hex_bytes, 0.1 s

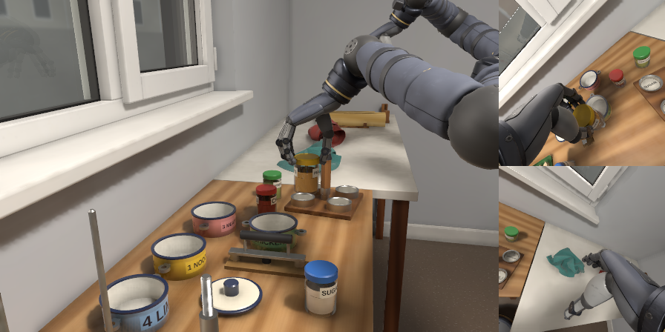R 358 81 1211, 0 100 0, -78 0 62, 96, tips 15 -12 123, 21 106 124, 4 106 125, -13 107 122, -28 104 102. L 110 221 797, 0 100 -1, 95 0 -32, 45, tips 15 -16 125, 21 -76 126, 3 -77 125, -13 -70 122, -28 -71 109. Camera 413, -1 28 96, 100 3 0

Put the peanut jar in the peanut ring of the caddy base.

80080080080080080000080080080080080080080080080080080080080080080090781280A7FB80A6DAB04800800800800800800800800800800800800800800800
